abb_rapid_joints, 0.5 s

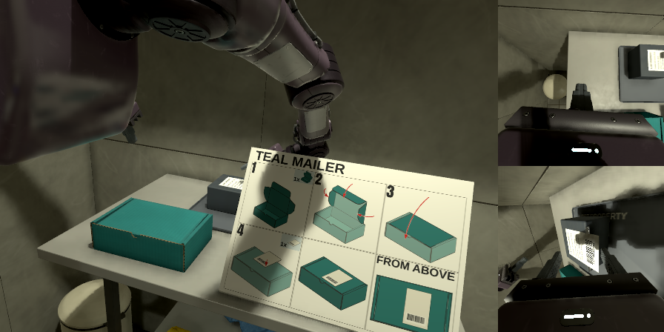R joints 72 20 -118 29 -19 66 -43, 646 -138 103, 0 80 -61, 0 -61 -80, 76. L joints 105 50 -121 114 -52 -24 -35, 534 198 203, 49 -3 -87, -6 -100 0, 0. Torso joints 842. Base. Camera -233 -390 454, 91 28 -32, 31 -95 7
T_ROB_R: MoveAbsJ [72.4,20.1,-117.5,29.1,-19.4,65.6,-43.0], vmax, fine, tool0;
T_ROB_R: g_MoveTo 75.8;
T_ROB_L: MoveAbsJ [104.6,50.4,-121.1,114.4,-51.6,-24.5,-35.3], vmax, fine, tool0;
T_ROB_L: g_MoveTo 0.0;
Set_torso [841.9];
Set_base [0.0,0.0,0.0];

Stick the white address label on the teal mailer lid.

T_ROB_R: MoveAbsJ [72.1,20.0,-117.3,28.9,-19.0,65.5,-43.1], vmax, fine, tool0;
T_ROB_R: g_MoveTo 35.8;
T_ROB_L: g_MoveTo 0.2;
Set_base [-0.2,0.0,0.0];
